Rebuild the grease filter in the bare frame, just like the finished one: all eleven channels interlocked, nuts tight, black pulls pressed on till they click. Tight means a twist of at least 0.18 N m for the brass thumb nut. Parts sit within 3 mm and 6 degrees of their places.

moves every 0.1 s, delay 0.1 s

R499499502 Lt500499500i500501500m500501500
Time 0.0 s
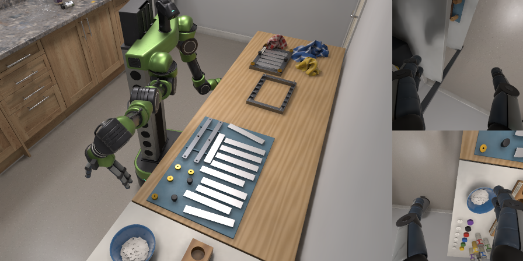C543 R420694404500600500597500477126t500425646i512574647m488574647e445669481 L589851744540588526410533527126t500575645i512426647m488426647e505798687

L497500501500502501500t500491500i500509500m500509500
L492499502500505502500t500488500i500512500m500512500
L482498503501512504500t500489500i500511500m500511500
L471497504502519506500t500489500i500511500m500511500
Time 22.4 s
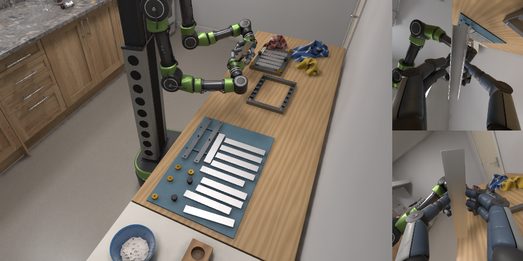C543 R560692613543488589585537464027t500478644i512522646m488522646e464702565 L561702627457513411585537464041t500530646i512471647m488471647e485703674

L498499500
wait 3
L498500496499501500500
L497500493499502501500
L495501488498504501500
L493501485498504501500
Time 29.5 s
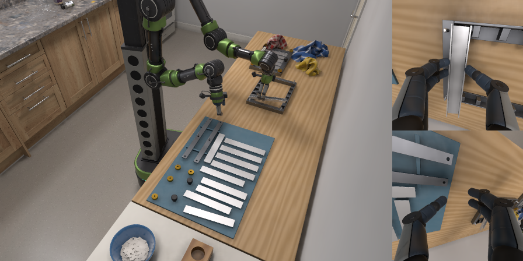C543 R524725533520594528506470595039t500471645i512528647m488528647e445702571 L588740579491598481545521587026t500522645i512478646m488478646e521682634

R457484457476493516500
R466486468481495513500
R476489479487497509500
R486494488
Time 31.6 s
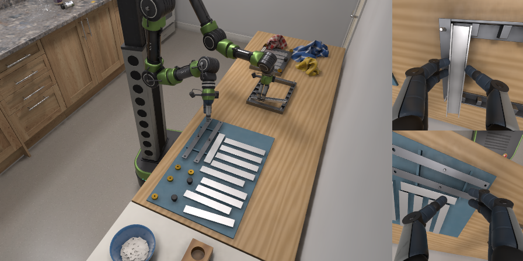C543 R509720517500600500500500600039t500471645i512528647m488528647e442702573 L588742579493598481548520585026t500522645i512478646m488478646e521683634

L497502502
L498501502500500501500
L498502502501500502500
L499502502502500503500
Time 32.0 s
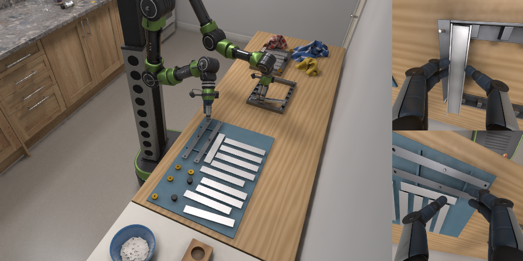C543 R509720517500600500500500600039t500471645i512528647m488528647e442702573 L587743580493598481548520585026t500522645i512478646m488478646e520684635

L500502502
L501502501503500501500
L500502501504500499500
L499501501505500497500
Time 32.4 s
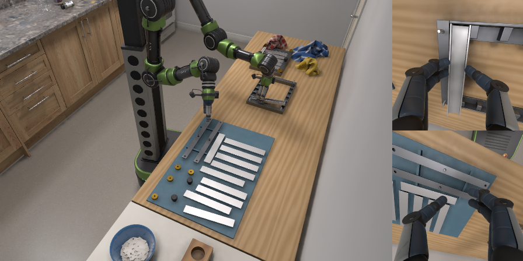C543 R509720516500600500500500600039t500471645i512528647m488528647e442702573 L588744580490598483547519586026t500522645i512478646m488478646e522682634

L499500501505500497500
L499500501505501497500t500489497i500511497m500510498
Lt500496499i500504499m500503499
Lt500501500i500499500m500499500
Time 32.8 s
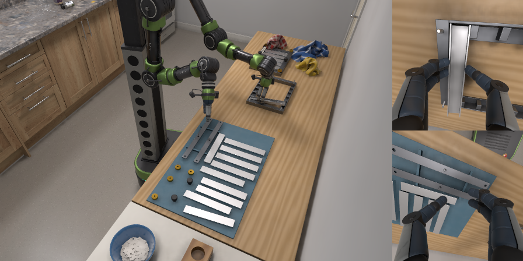C543 R509720516500600500500500600039t500471645i512528647m488528647e442702573 L588744580493599489548513587027t500522645i512477646m488478646e522681632

Lt500502500i500498500m500498500
L499501501t500502500i500498500m500497500
Li500498500
hold
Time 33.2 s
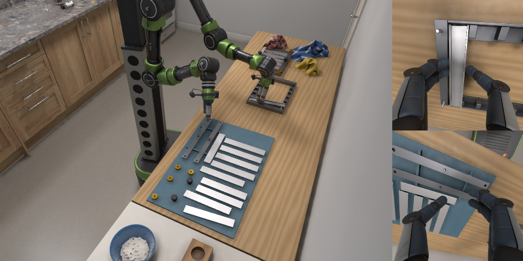C543 R509720517500600500500500600039t500471645i512528647m488528647e442702573 L588744580493599490548512587031t500524645i512476646m488476646e522681631

R499500501
Li500498501m500498501
hold
Lm500497501
Li500498501
hold
Lt500496500i500503500m500503500
Li500504500m500504500
Lt500496500i500505500
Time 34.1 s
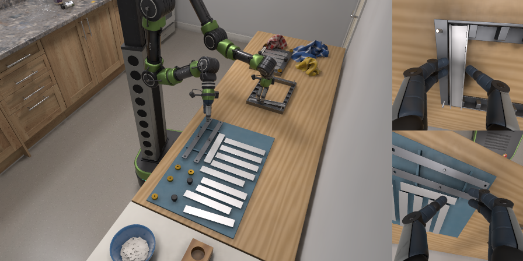C543 R509720517500600500500500600039t500471645i512528647m488528647e441702573 L588744580493599490548512587030t500523645i512476646m488475646e522681631

Lt500496500i500505500m500504500
Lt500496500i500505500m500504500
Lt500496500i500505500m500504500
Lt500496500i500505500m500504500
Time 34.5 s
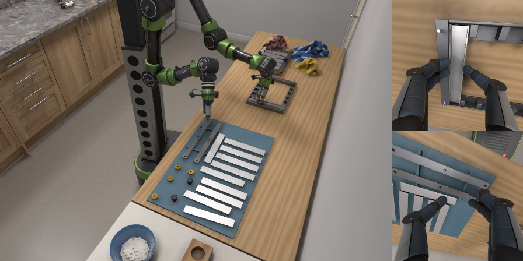C543 R509720517500600500500500600039t500471645i512528647m488528647e441702573 L588744579493599490549512587022t500518645i512479647m488479646e522681631

Lt500496500i500505500m500504500
Lt500496500i500506500m500504500
Lt500496500m500504500
Lt500496500i500506499m500504500
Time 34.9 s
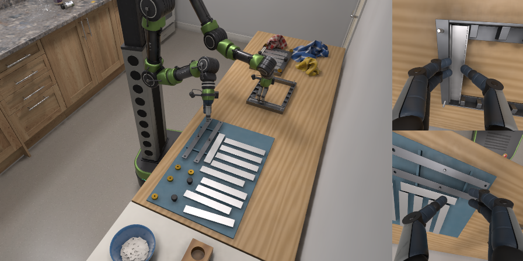C543 R509720516500600500500500600039t500471645i512528647m488528647e442702573 L588744580493599490548512587014t500514645i512482647m488484646e522681631

Lt500496500i500506500m500504500
Lt500495500i500505500m500504500
Lt500495500i500505500m500505500
Lt500496500i500505500m500505500
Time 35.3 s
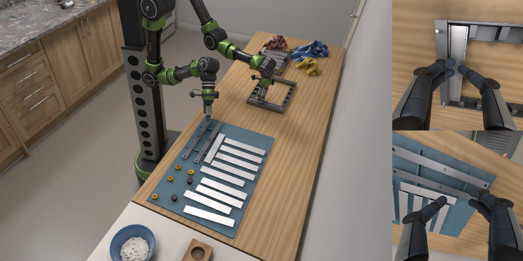C543 R509720517500600500500500600039t500471645i512528647m488528647e442702573 L588745580493599490548512587003t500508645i512489647m488488646e521681631

Li500505500m500505500
Li500505500m500505500
Li500501500m500501500
Lt500496499i500503499m500502499
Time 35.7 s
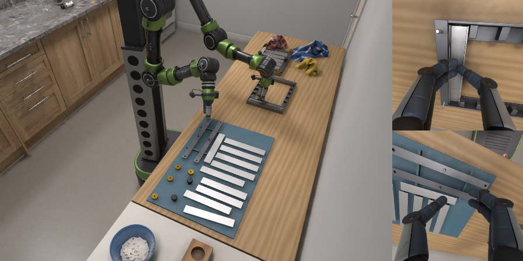C543 R509720517500600500500500600039t500471645i512528647m488528647e441702573 L588745580493599490549512587000t500506645i512494647m488494647e521681631

Lt500492497i500505498m500504498
Lt500491496i500506497m500506497
Lt500495498i500504498m500504499
Lt500499500i500502499m500501500
hold
Lt500499499
L498499500t500499499
L497499500
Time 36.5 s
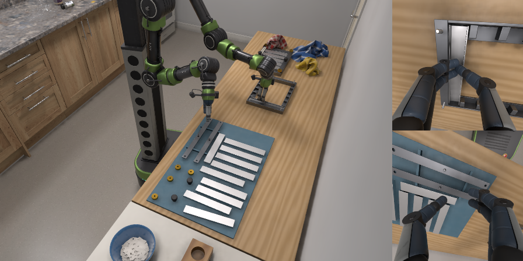C543 R509720517500600500500500600039t500471645i512528647m488528647e441702573 L588745580493599490549512587000t500503645i512495646m488494646e521681631

L496499499t500498499m500502499
hold
L497500500
Lt500504500i500497500m500496500
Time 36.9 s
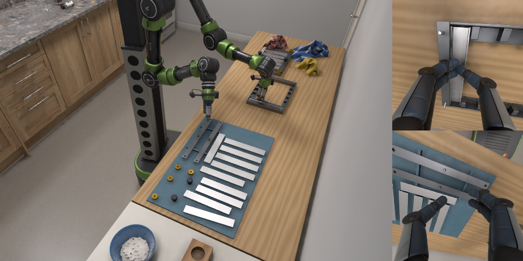C543 R509720517500600500500500600039t500471645i512528647m488528647e441702573 L587745579493599490549512587000t500504645i512495646m488494646e521681631

Lt500515501i500487501m500487501
L499499501t500521501i500482501m500481501
Lt500519500i500482500m500483500
Lt500513500i500485500m500484501
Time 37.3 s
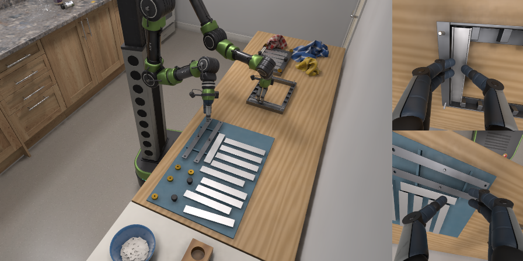C543 R509720517500600500500500600039t500471645i512528647m488528647e441702573 L587744579494599490548512587017t500519646i512485646m488485646e521681631

Lt500506500i500487500m500486501
Lt500502500i500489501m500488501
Li500493501
Li500499501
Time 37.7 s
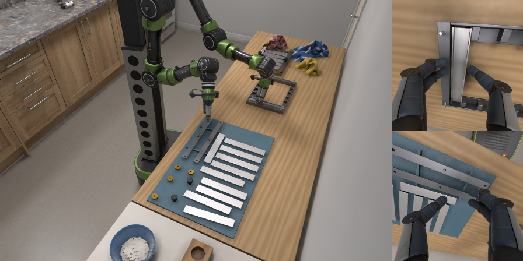C543 R509720517500600500500500600039t500471645i512528647m488528647e441702573 L587744579494599490549512587039t500527645i512471646m488471646e521681631

Li500501501
Li500502501m500500501
Li500503500m500505500
L499501501i500503500m500506500
Li500503500
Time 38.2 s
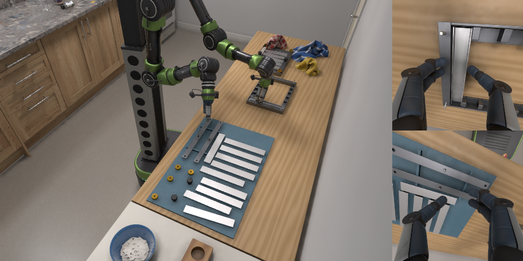C543 R509720517500600500500500600039t500471645i512528647m488528647e441702573 L586744579493599490549512587039t500527645i512471647m488470647e521681631

R501499501 Li500504500m500504500
R505500502501502498500 L499499502m500504500
R512502504503505496500 L499497502
R525506506506510491500 L500491503i500503500m500503500
R539509508510515487500 L500483504t500503500i500498500m500498500
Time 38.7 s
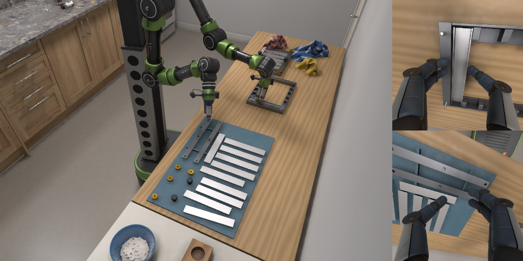C543 R510720517501600501502499600039t500471645i512528647m488528647e442702573 L586744579493599490549512587036t500527645i512474647m488474647e521681631

R553512509513521483500 L502474511i500496500m500496500
R564512510516526481500 L505468521
R570511509518530480500 L509467538499499500500
R572508508519532480500 L512469553
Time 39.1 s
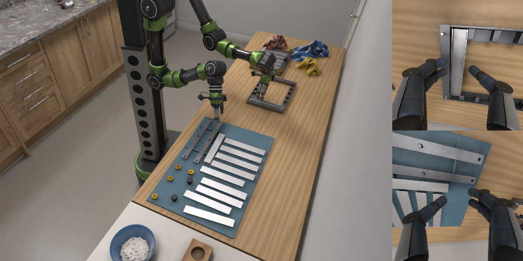C543 R525724519518598511519485597039t500471645i512528647m488528647e450703568 L587738581494599490549512587041t500530645i512472647m488472647e520682633

R571505506519533481500 L512475566499499500500
R570502504519534483500 L510481575
R568500502519535485500 L506489580499499500500
R565498500519536486500 L502494582
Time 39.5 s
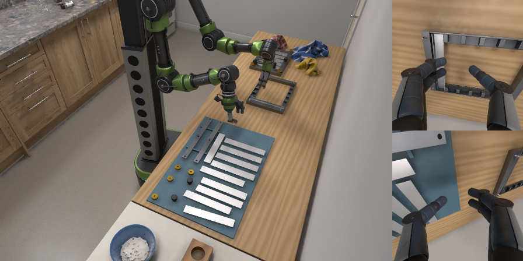C543 R548726521543588520545460580039t500471645i512528647m488528647e461702562 L591729599494599488548513587042t500530645i512471647m488471647e519688642

R562497497520537488500 L497497582500499499500
R559497496520538490500 L492498582
R556497494520538493500 L486498582501500498500
R553497493519538495500 L482498581502500498500
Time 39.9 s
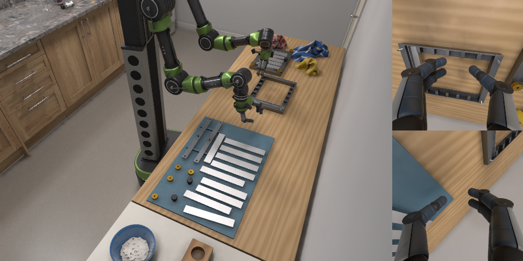C543 R569725521561577517564439548039t500471645i512528647m488528647e473700557 L591728624495599487547514587042t500530645i512471647m488471647e513694655

R549497493519538497500 L476497580
R545498493519538498500 L472495578503499498500
R540499494520539501500 L466493575503499498500
R536500494520539503500 L462491573504499498500
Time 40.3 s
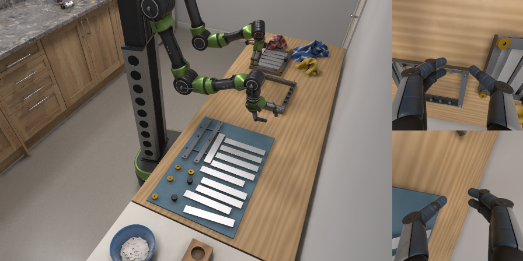C543 R585725519569572505572431506039t500471645i512528647m488528647e484697552 L585727649496599489547512587042t500530645i512471647m488471647e502700666

R532500496520538505500 L457489570504499499500
R528500497519538507500 L453487567505499499500
R523501500519537509500 L449485563505498499500
R519501502519537511500 L446483559505498499500
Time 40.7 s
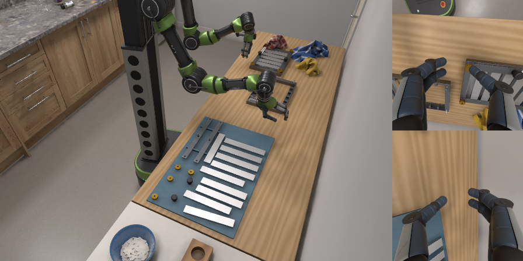C543 R596725517565575493568437462039t500471645i512528647m488528647e495692548 L573724671499600492547508588042t500530645i512471647m488471647e488702672

R515502505519536514500 L447483552505498499500
R511502508518535516500 L451483545505499499500
R507502511518534518500 L461486533505499500500
R503502514518534520500 L472490523
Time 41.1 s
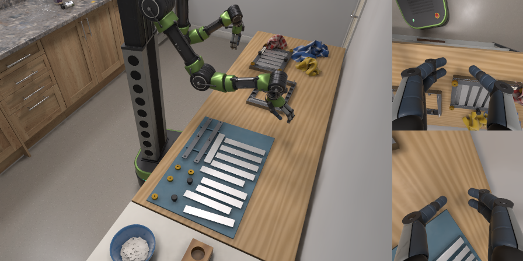C543 R602726517550585486553457427039t500471645i512528647m488528647e504685545 L557719688500600497545503589042t500530645i512471647m488471647e472702673

R500501518517533522500 L484494513
R497500520517532523500
R495498521515528523500 L496499502
R493497520513524521500
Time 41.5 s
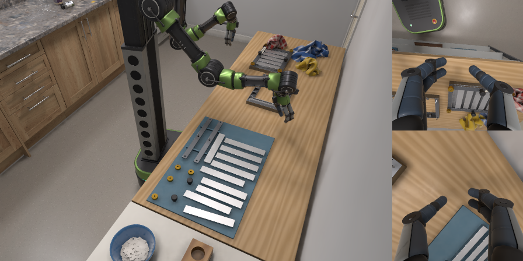C543 R602727522525596489530482406039t500471645i512528647m488528647e513678543 L550717694500600499544500590042t500530645i512471647m488471647e467702673

R493496516510518517500
R494496512507513512500
hold
hold
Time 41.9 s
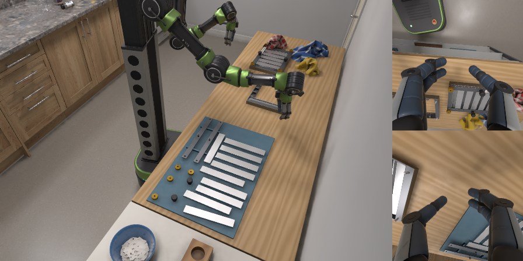C543 R600727528503600498510498400039t500471645i512528647m488528647e519673542 L550717694500600500544500590042t500530645i512471647m488471647e466702673

R498499502501501501500
hold
hold
hold
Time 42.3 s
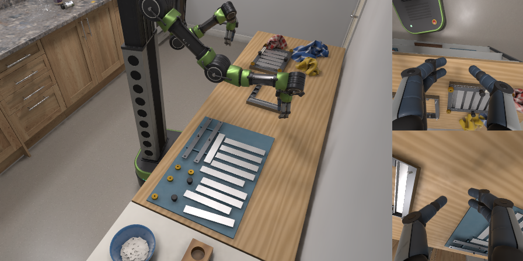C543 R599726529500600500507500400039t500471645i512528647m488528647e519672542 L550717694500600500544500590042t500530645i512471647m488471647e466702673

R499499500
hold
R499499499
L499500500
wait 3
B500495497
B500486491
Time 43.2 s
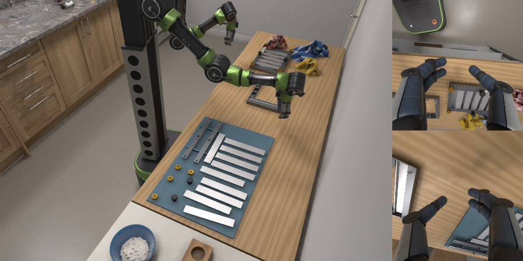C543 R599726528500600500507500400039t500471645i512528647m488528647e519672541 L550717694500600500544500590042t500530645i512471647m488471647e466702673

B499474484
B498464477
B498455472
B498447467
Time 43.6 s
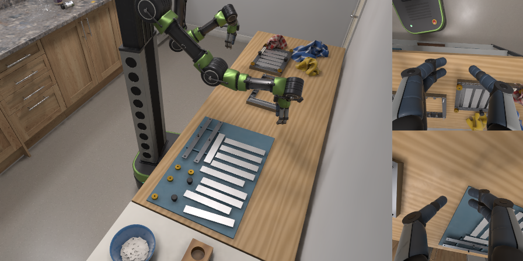C543 R593726514500600499503499400039t500471645i512528647m488528647e513672529 L551717682500600499548501588042t500530645i512471647m488471647e466702663

B497440463
B496436460
B496433458
B496432456
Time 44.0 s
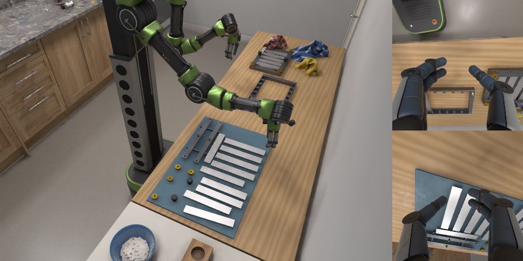C543 R574727476500600500492500400039t500471645i512528647m488528647e496672500 L549717647500600500557500582042t500530645i512471647m488471647e463702638

B496432456
B496434458
B497438461
B497444465
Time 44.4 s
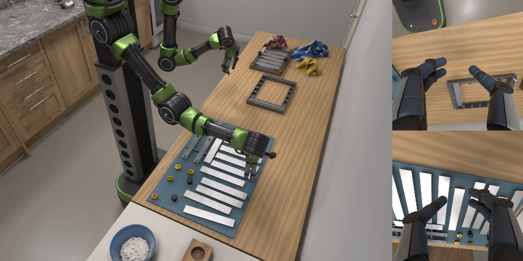C543 R545727434500600500480500402039t500471645i512528647m488528647e471672468 L542717606500600500567500574042t500530645i512471647m488471647e456702609

B498451469
B498459474
B499468479
B499478486
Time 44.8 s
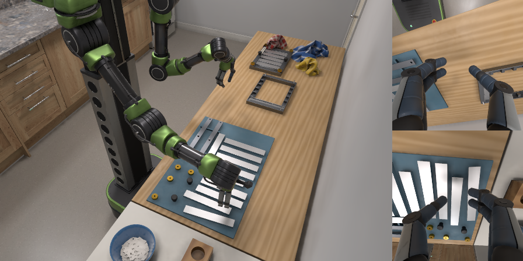C543 R521727405501600500471500404039t500471645i512528647m488528647e451672446 L534717577500600500573500568042t500530645i512471647m488471647e448702587

B500489493
hold
hold
hold
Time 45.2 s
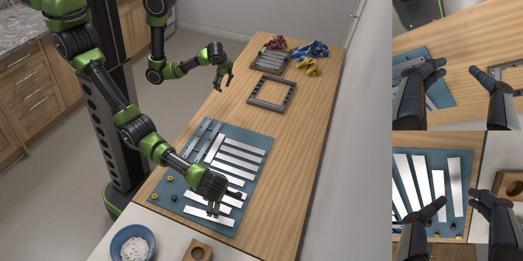C543 R513727397501600500468500405039t500471645i512528647m488528647e444672440 L531717569500600500575500566042t500530645i512471647m488471647e446702582

hold
hold
hold
hold
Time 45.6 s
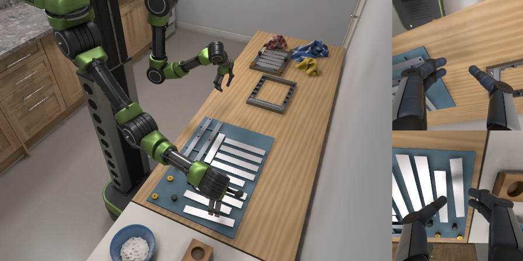C543 R514726398500600500468500405039t500471645i512528647m488528647e445672440 L531717570500600500575500566042t500530645i512471647m488471647e446702582

hold
hold
R499502501
R498507500
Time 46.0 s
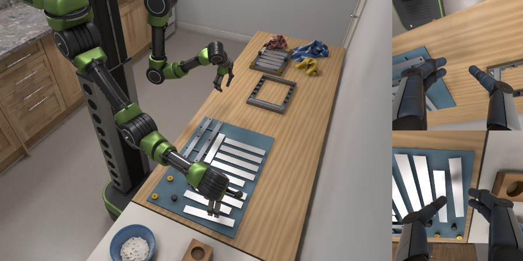C543 R514726398500600500468500405039t500471645i512528647m488528647e445672440 L531717570500600500575500566042t500530645i512471647m488471647e446702582

R497515500
R496522499
R496527499500501500500
R495528500
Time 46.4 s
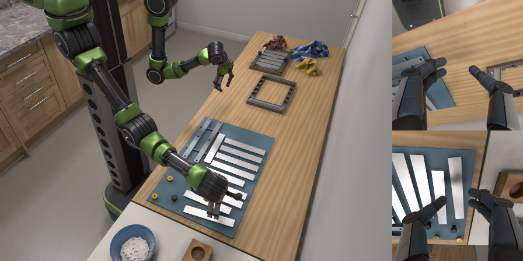C543 R513730398500600500468500405039t500471645i512528647m488528647e444672440 L531717570500600500575500566042t500530645i512471647m488471647e446702582

R496524500
R497518500
R498510500
hold
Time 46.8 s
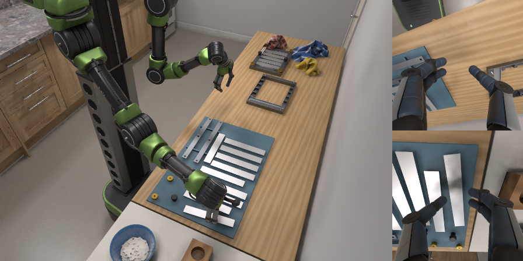C543 R512738397500600500467500405039t500471645i512528647m488528647e444672440 L531717570500600500575500566042t500530645i512471647m488471647e446702582

hold
hold
R498503501
R498507501
R497512501
